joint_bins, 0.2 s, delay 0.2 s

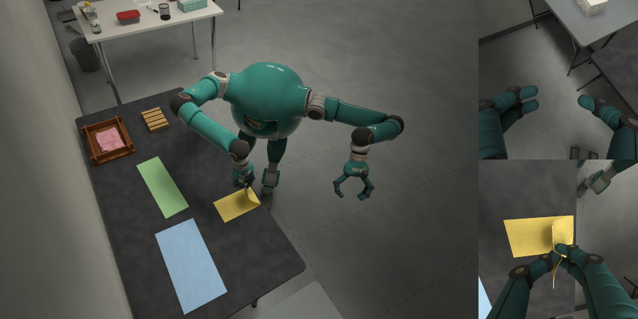R joints 140 44 -92 85 -61 80 113, 517 13 126, -9 11 -99, -69 71 14, 0, tips 0 -6 146, 12 4 148, -12 4 148. L joints 21 95 38 122 -101 88 -41, 498 422 189, 57 12 -82, 20 -98 0, 56, tips 0 37 134, 12 -36 136, -12 -36 136. Torso joints 317. Base. Camera 1187 127 1136, -61 -13 -78, -26 97 4

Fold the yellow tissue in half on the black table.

116 130 132 109 135 132 104 1 128 128 128 128 128 128 128 128 128 128 128 128 128 128 128 128 112 128 128 128 128 128 128 128 128 128 128 128 128 128
